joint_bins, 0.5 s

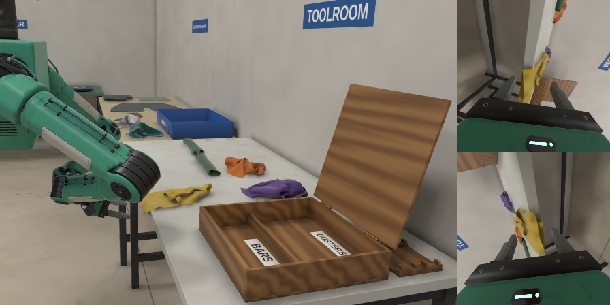R joints 59 26 -131 128 -32 -102 27, 392 -74 867, 92 19 -35, -36 -1 -93, 74. L joints 45 26 -120 122 -47 -103 16, 384 50 867, 97 -15 -21, 21 0 98, 75. Torso joints 704. Base. Camera 309 -1423 1378, 28 93 -24, 96 -28 4

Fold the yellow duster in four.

91 130 134 92 48 121 112 185 106 126 135 102 82 132 125 182 128 128 128 128
